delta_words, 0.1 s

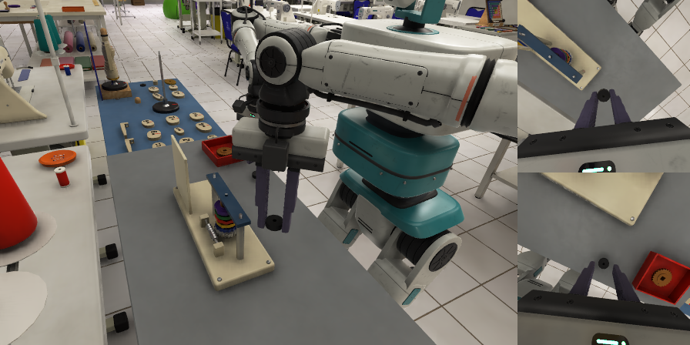R 14 479 804, 0 100 -1, -70 1 71, 43. L 39 350 403, 0 100 -1, 97 -1 -24, 28. Base. Camera 532, 2 54 84, 100 -4 0

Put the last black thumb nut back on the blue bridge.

R up 1 tipaway 0 L left 28 away 31 ccw 20 close 10 B500500500
